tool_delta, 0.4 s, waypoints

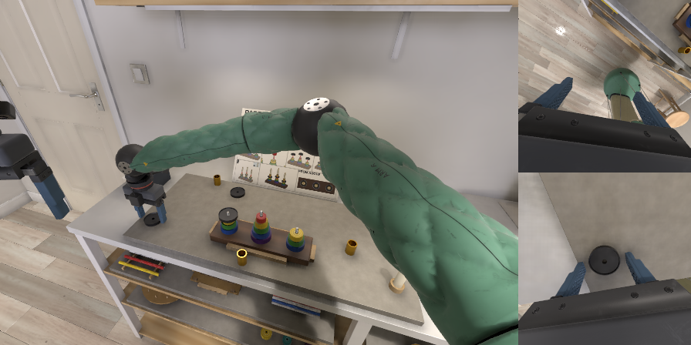R -340 548 572, 0 100 0, 95 0 -30, 73. L -371 260 282, 0 100 0, 100 0 4, 110. Camera 586, 0 55 83, 100 -1 0

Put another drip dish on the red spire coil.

R500500506500500500500 L500500500500500500500
